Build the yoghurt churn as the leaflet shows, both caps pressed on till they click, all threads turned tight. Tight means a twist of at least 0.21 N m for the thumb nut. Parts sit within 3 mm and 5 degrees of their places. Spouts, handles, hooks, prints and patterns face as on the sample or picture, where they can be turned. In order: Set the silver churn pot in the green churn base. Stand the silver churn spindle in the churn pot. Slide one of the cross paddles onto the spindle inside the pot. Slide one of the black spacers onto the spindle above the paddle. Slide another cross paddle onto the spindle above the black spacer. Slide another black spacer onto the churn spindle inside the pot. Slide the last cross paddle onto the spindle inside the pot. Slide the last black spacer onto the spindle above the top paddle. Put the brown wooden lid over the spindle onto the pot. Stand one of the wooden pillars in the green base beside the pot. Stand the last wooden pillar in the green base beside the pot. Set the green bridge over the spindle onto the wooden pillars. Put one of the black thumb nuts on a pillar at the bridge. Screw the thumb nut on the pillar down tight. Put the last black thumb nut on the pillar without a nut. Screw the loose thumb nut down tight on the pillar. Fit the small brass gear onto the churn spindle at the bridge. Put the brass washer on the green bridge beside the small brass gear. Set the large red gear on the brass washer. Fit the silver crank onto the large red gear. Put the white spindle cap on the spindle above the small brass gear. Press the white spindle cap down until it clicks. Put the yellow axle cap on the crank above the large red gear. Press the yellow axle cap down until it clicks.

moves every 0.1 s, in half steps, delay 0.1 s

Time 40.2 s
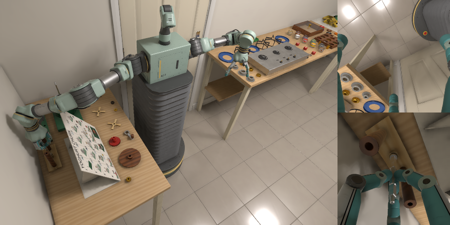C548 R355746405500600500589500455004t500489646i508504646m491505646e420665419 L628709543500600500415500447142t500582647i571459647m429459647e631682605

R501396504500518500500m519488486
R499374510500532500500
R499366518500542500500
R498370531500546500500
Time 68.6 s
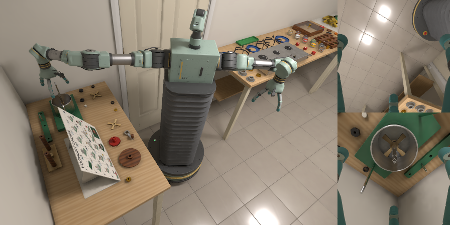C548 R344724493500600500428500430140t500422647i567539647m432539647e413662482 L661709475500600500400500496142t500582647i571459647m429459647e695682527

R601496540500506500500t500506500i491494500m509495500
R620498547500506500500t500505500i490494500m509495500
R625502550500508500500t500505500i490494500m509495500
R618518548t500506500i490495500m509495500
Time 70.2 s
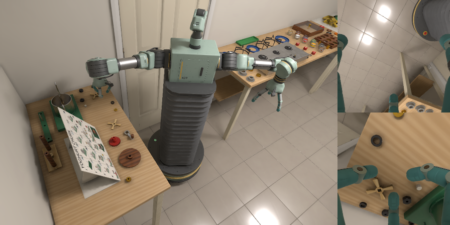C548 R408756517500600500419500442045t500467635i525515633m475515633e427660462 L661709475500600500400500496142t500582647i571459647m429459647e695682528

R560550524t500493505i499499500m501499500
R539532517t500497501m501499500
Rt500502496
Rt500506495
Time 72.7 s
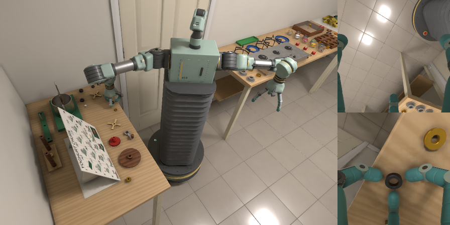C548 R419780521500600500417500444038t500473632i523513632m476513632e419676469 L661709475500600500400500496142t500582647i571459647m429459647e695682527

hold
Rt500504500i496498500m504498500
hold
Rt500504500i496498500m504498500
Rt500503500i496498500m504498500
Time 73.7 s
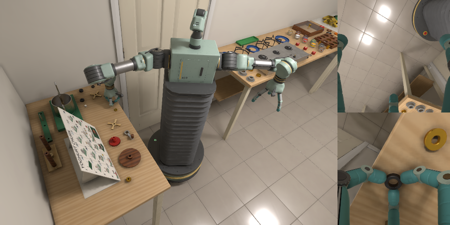C548 R419780522500600500417500444023t500480633i516509633m483510633e419676469 L661709475500600500400500496142t500582647i571459647m429459647e695682527

R501500502t500502498i495497497m505497497
Rt500504497i493495495m507495495
Ri493496496m507496496
hold
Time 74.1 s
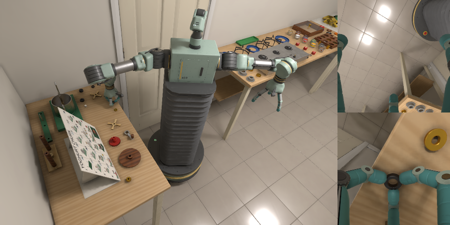C548 R419780522500600500417500444021t500480632i516509632m484509632e419676469 L661709475500600500400500496142t500582647i571459647m429459647e695682527

hold
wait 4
R499492502
R499486502
R501472502
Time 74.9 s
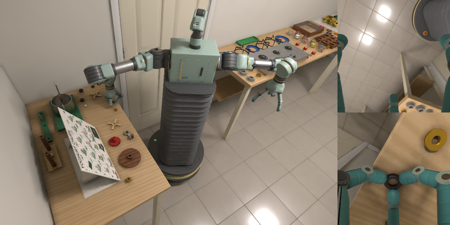C548 R419780522500600500417500444021t500480632i515509632m484509632e419676469 L661709475500600500400500496142t500582647i571459647m429459647e695682527

R498460501e508468492
R491438496
R477420492
R455412485
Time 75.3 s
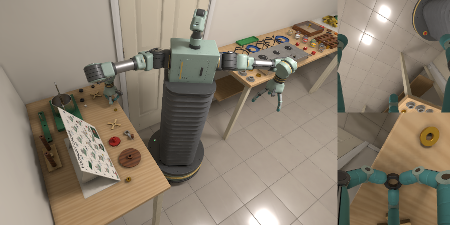C548 R418775521500600500417500444021t500480632i515509632m484509632e420672468 L661709475500600500400500496142t500582647i571459647m429459647e695682527

R432414477
R413420469
R404422463
R399422462
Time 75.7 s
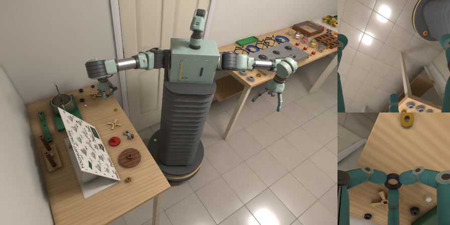C548 R409761518500600500417500444021t500480632i515509632m484509632e425662463 L661709475500600500400500496142t500582647i571459647m429459647e695682527

R399420462
R399420462
R399420460
R397420461
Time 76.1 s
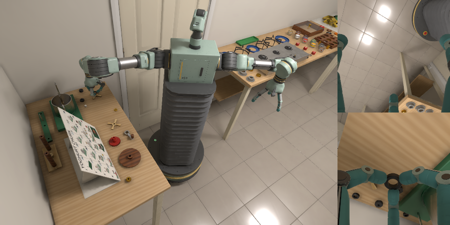C548 R393748511500600500417500444021t500480632i515509632m484509632e428657461 L661709475500600500400500496142t500582647i571459647m429459647e695682527

R397420463
R397422463e484486525
R399422462e478486533
R399424462
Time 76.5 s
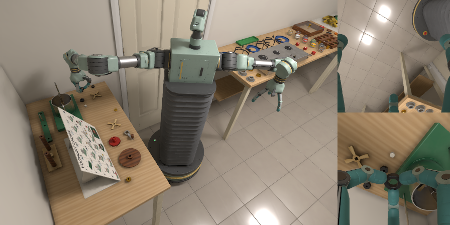C548 R376736505500600500417500444021t500480632i515509632m484509632e427655463 L661709475500600500400500496142t500582647i571459647m429459647e695682527

R399428462t500504497i495496496m505497497
R399442462
R402462464
R413488467
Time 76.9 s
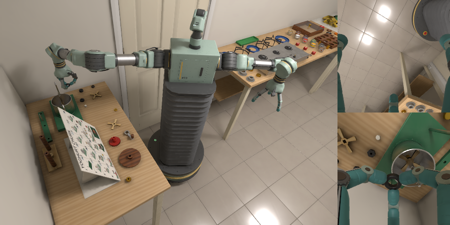C548 R359724498500600500417500444021t500480632i516508632m484509632e422654470 L661709475500600500400500496142t500582647i571459647m429459647e695682527

R429508473
R452524482
R472528489
R488522495
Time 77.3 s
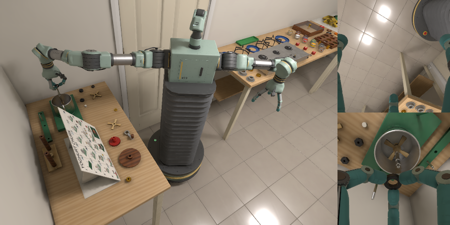C548 R346724493500600501417501444021t500480632i516508631m484509632e415661479 L661709475500600500400500496142t500582647i571459647m429459647e695682527

hold
hold
hold
hold
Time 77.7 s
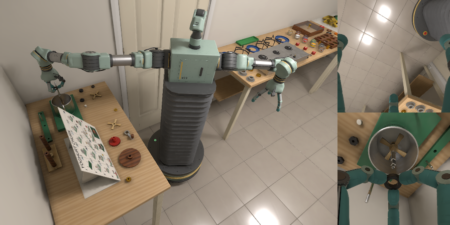C548 R345727492500600500417500444021t500480632i516508631m484509632e414664480 L661709475500600500400500496142t500582647i571459647m429459647e695682527

hold
hold
R503496503
hold
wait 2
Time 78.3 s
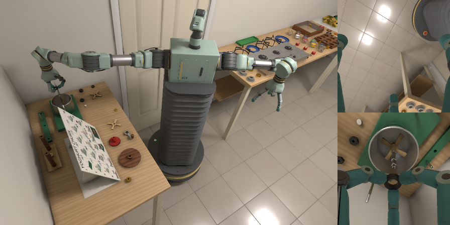C548 R345727493500600500417500444021t500480632i516508631m484509632e414663480 L661709475500600500400500496142t500582647i571459647m429459647e695682527

hold
R510510497
R517524493
R516528492
R511522495
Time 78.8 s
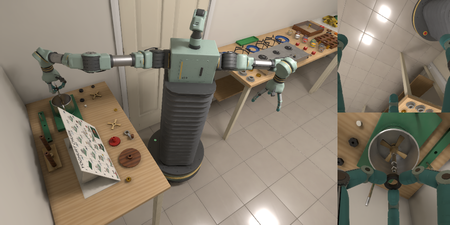C548 R346730492500600500417500444021t500480632i516508631m484509632e414664479 L661709475500600500400500496142t500582647i571459647m429459647e695682527

R504520499
R503526503
R501542504
R501556504
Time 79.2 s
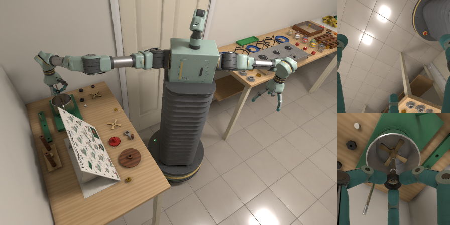C548 R347734491500600500417500444021t500480632i516508631m484509632e415666477 L661709475500600500400500496142t500582647i571459647m429459647e695682527

R501566502e493532504
R501568502
R500560500
R502548501
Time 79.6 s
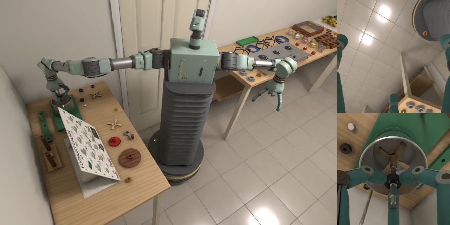C548 R347745491500600500417500444021t500480632i516508631m484509632e414671477 L661709475500600500400500496142t500582647i571459647m429459647e695682527

R502530501
hold
Ri495497498m505496497
hold
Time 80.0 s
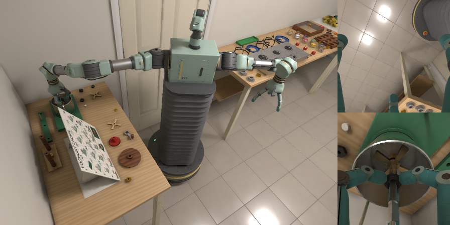C548 R347750491500600500417500444021t500480632i516508631m484509632e414674478 L661709475500600500400500496142t500582647i571459647m429459647e695682527

hold
hold
R501498502
R501502502
R501506504
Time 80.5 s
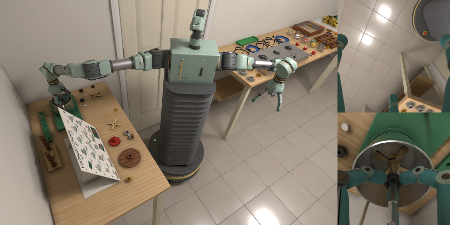C548 R347750491500600500417500444021t500480631i516509632m484508632e414674478 L661709475500600500400500496142t500582647i571459647m429459647e695682527

R501510504
R501510504
R502510501
R502506501
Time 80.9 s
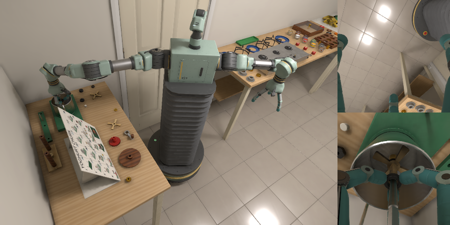C548 R347752491500600500417500444021t500480631i516509632m484508632e414675478 L661709475500600500400500496142t500582647i571459647m429459647e695682527

hold
hold
hold
Rt500503499i496497498m504498498
Rt500501500i499499500m501499500
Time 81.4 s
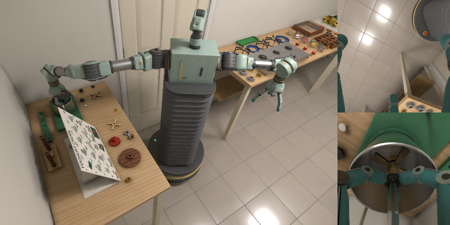C548 R347753491500600500417500444021t500480631i516509632m484508632e414676478 L661709475500600500400500496142t500582647i571459647m429459647e695682527

Rt500499500i501501500m499500500
Rt500498500i502501500m498501500
Rt500496499i503502499m497502499
Rt500494500i506503499m494503499
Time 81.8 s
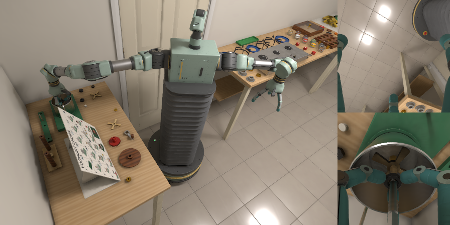C548 R347753491500600500417500444025t500478632i517510633m483509632e414676478 L661709475500600500400500496142t500582647i571459647m429459647e695682527

Rt500489502i512507503m487508503
Rt500487508i514508508m486509508
Rt500489507
Rt500488506i513508507m488508507
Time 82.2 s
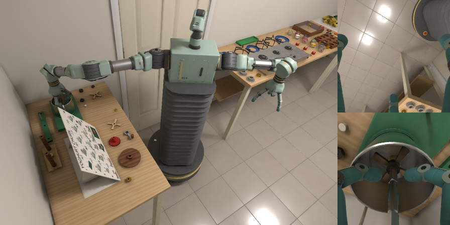C548 R347753491500600500417500444038t500472635i523513635m476512635e414676478 L661709475500600500400500496142t500582647i571459647m429459647e695682527

Rt500487503i514509505m487509506
Rt500485502i516509504m486510505
Rt500487500i517510504m485511504
Rt500485500i519510503m483512503
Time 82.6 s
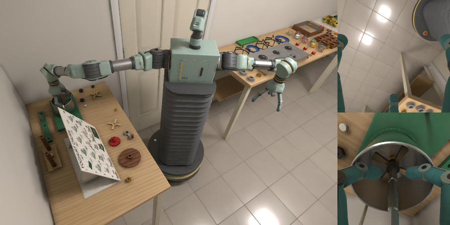C548 R347752491500600500417500444042t500471636i525515639m474514639e414676478 L661709475500600500400500496142t500582647i571459647m429459647e695682527

Rt500485498i520511502m482513502
R501506502499500498500t500483500i521512502m481513502
Rt500482500i523512501m480514501
Rt500482502i524513502m479514501
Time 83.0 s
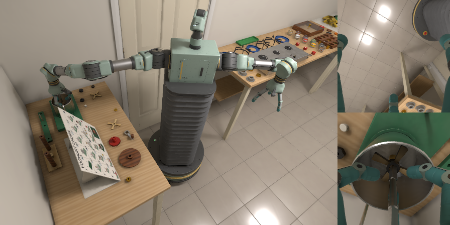C548 R347752491500600500417500444046t500469632i526516639m473515640e414675478 L662709475500600500400500496142t500582647i571459647m429459647e695682527

Ri524512501m479514500
Ri521510501m480511500
Rt500495502i517507500m485508500
Rt500497502m486507501
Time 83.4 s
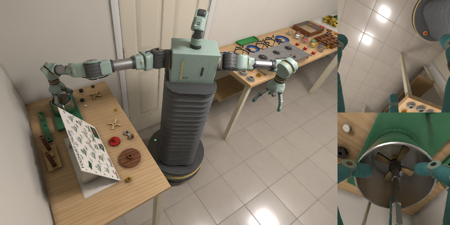C548 R348751492500600500417500444068t500457632i535522640m465522639e413675478 L662709475499600500400499496142t500582647i571459647m429459647e695682527

R495518497t500499501i515505500m487506501
Rt500501502i514505501m487505502
Rt500502503i514504502m488504502
Rt500503503i513504502m488503502
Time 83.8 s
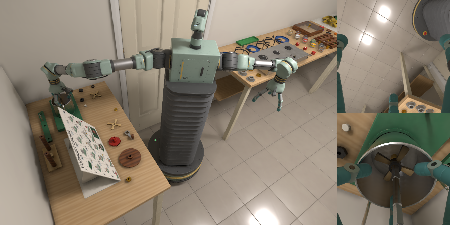C548 R348751492499600499417498444068t500457634i536522639m465523639e414675478 L662709475499600500400499496142t500582647i571459647m429459647e695682527

R497510497t500503503i512503502m489503502
R497492497t500503503m489502502
R497464497i511502503m490501503
R498426499m491500502
